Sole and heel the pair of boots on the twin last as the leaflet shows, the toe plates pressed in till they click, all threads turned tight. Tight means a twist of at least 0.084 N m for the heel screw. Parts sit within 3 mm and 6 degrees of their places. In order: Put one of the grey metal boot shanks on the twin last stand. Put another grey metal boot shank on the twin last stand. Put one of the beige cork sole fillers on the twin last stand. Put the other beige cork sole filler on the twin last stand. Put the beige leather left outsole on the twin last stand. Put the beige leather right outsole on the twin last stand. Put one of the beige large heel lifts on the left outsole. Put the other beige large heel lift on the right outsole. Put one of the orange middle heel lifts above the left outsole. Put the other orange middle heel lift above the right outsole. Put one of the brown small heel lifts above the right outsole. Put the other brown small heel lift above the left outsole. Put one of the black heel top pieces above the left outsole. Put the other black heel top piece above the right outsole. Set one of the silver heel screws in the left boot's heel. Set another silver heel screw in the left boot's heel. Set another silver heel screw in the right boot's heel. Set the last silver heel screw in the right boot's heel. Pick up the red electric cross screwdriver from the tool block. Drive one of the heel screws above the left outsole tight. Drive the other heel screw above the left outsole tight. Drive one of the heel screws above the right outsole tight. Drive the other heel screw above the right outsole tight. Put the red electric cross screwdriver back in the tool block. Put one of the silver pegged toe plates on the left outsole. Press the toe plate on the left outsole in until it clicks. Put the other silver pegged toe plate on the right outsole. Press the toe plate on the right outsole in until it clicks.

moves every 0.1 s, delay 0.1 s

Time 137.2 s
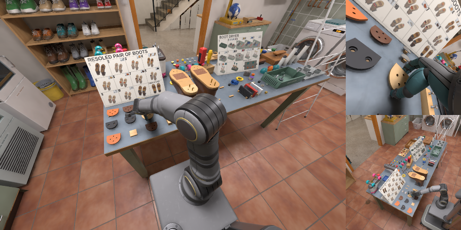C551 R465635362500600502491498600054t513506605i518572605m503572605e519549288 E478550

R502484503
R507471508500499500500
R515460515
R523453521500498500500
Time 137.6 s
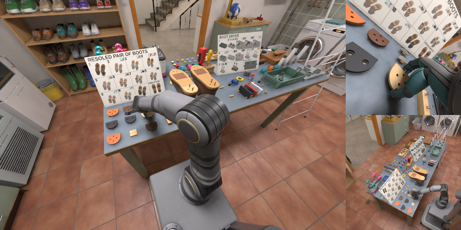C551 R466628364500600502491498600054t513506605i518572605m503572605e521548285 E478550

R527449524500497500500
R529447525
R530446525500497500500
R531447524500497500500
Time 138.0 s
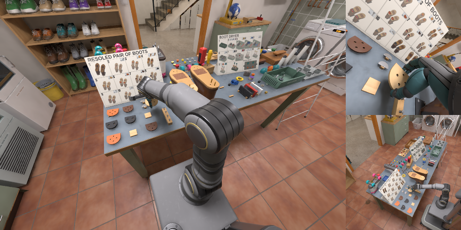C551 R475610372500600502488498599054t513506605i518572605m503572605e525547282 E478550

R531447522500497500500
R531448520500497500500
R531450519500497499500
R536459519500496499500
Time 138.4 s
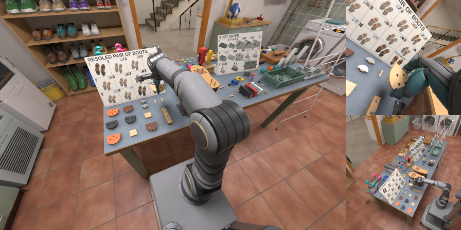C551 R486591380500600502484498599054t513506605i518572605m503572605e526547282 E478550

R542472520500496500500
R551484520500495500500
R558492518500495500500
R562496514500494500500
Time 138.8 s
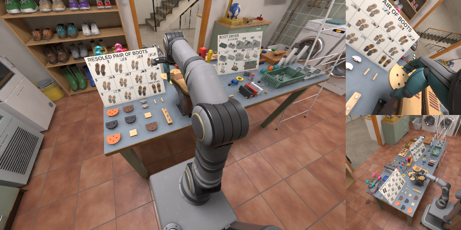C551 R502581386500600502479498598054t513506605i518572605m503572605e528547286 E478550

R564497509500495500500
R565498503500495500500
R565497498500494499500
R565498492500494499500
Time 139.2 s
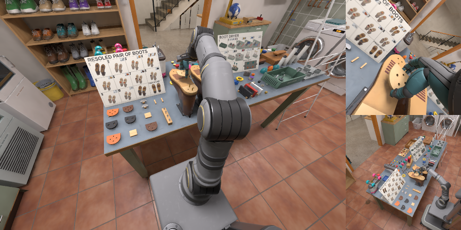C551 R525580389499600502473498596054t513506605i518572605m503572605e531548287 E478550

R564498487500494499500
R560500483500495500500
R554502480500496500500
R543505483500497500500
